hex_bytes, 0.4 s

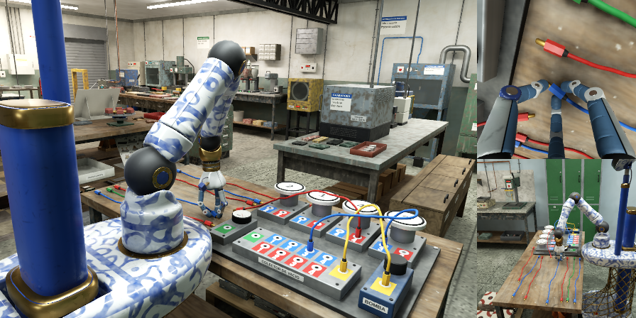R -69 486 1076, 8 99 -8, -70 11 71, 21, tips 0 -23 147, 15 8 147, -14 8 148. Base. Camera 1363, 1 26 96, 100 -3 0

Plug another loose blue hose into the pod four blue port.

7F88027F097C80F7FEF7980081A7EC7D27E37DF80C7F27E1800800800
